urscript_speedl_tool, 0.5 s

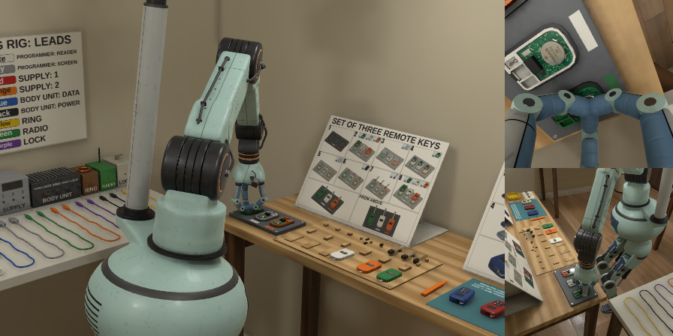R 0 755 1999, 0 100 0, -95 0 30, 0, tips 0 -5 132, 6 3 132, -5 4 132. Base. Camera 770, 0 30 95, 100 -2 0

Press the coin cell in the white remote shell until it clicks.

speedl(in_tool([0.060, -0.104, -0.011, 0.00, 0.00, 0.00]), a=5)
rq_move(231)
set_thumb([0.000, 0.000, 0.000])
set_index([0.000, 0.000, 0.000])
set_middle([0.000, 0.000, 0.000])
set_base([0.000, 0.000, 0.000])
